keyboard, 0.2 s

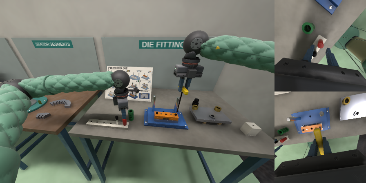R 234 219 415, 1 100 0, 100 -1 -4, 17. L -78 366 394, 0 100 0, 24 0 -97, 40. Base. Camera 472, 0 49 87, 100 0 0

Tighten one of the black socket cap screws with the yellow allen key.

R> a46 r1 w6 q11 x17
